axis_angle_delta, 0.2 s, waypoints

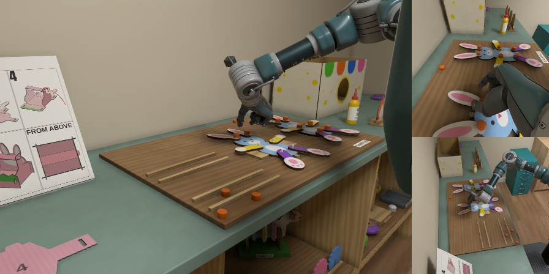R 623 -343 61, 55 -14 -82, -25 -97 0, 17, tips 15 25 124, 16 69 125, 7 44 71, -10 40 64, -21 39 58. Base. Camera 19 417 312, 69 -66 -30, -69 -72 1

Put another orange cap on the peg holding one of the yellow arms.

position: 3.7 -3.0 1.0; rotation: -0.06 -0.04 1.00 3.4; gripper: 1.7; thumb: 0.0 0.0 0.0; index: 0.0 0.1 0.0; middle: 0.0 0.0 0.1; ring: 0.0 0.0 0.1; little: 0.0 0.0 0.1
base: 0.0 0.0 0.0
